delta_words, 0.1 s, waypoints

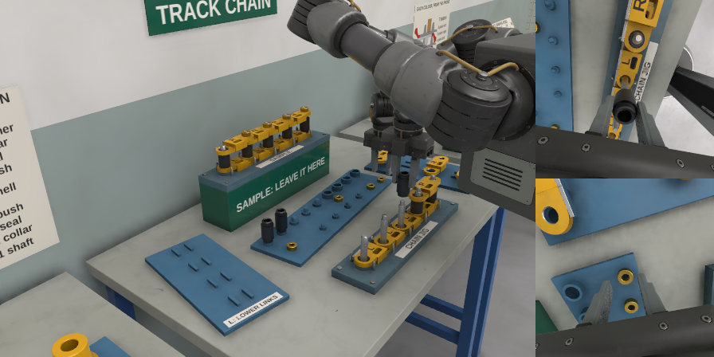R 327 613 1361, 0 100 0, 76 0 -65, 38. L 305 499 1043, 0 100 0, 76 0 -65, 31. Base. Camera 667, -2 42 91, 100 4 0

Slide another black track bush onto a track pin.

R down 2 near 1 tipaway 0 L up 1 tipaway 0 close 31 B500500500
